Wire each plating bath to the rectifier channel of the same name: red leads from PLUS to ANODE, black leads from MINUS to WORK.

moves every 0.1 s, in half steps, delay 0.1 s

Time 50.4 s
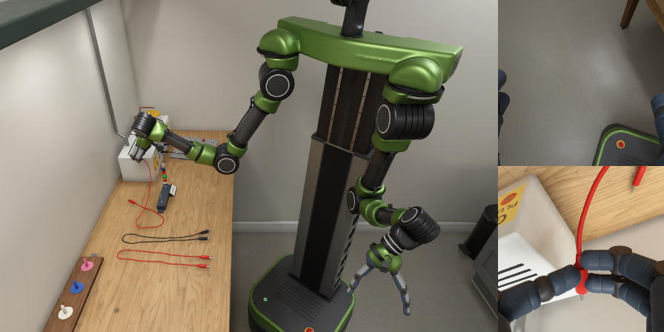C535 R387697545458591505475494404000t500491626i512508629m488509630e482685527 L594700383490585448412516544126t500575645i512426647m488426647e610693478

R597494597521480497500
R602518586522480495500
R598538575518480490500
R576558555500474476500
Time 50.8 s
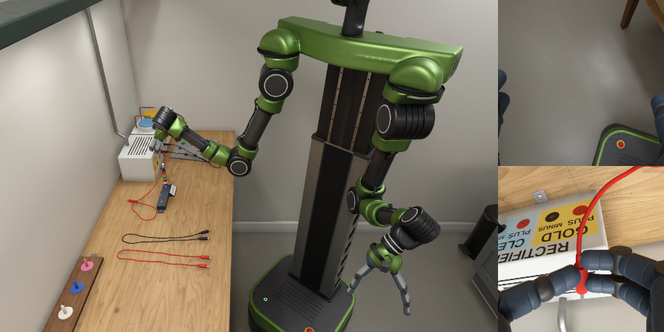C535 R403697561458590511486505401000t500491626i512508629m488509630e495690531 L594700383490585448412516544126t500575645i512426647m488426647e610693478

R548574531481472460500
R516586507464470448500
R497590492458474448500
R488584483467480461500
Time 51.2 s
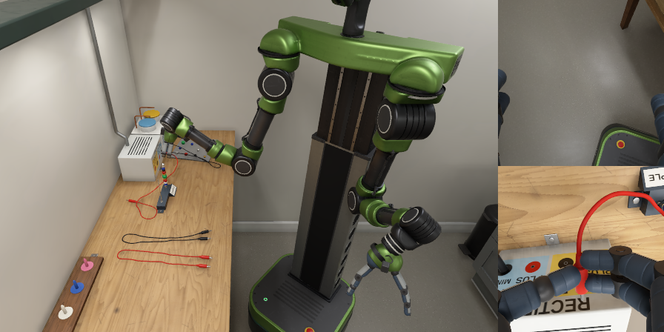C535 R410710566478597495502496400000t500491626i512508629m488509630e501692534 L594700383490585448412516544126t500575645i512426647m488426647e610693478

R487574481480488477500
R488562479
R489550482497498497500
R492532488498500499500t500518487i500485490m500481488
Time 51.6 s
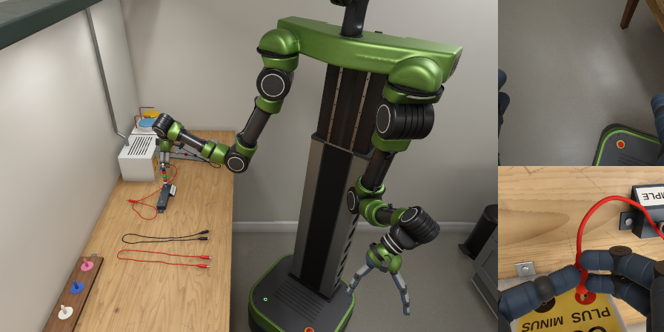C535 R408723562493598482508483402000t500491626i512508629m488509630e494690536 L594700383490585448412516544126t500575645i512426647m488426647e610693478

Rt500515490i500487492m500484490
Ri500488492
hold
hold
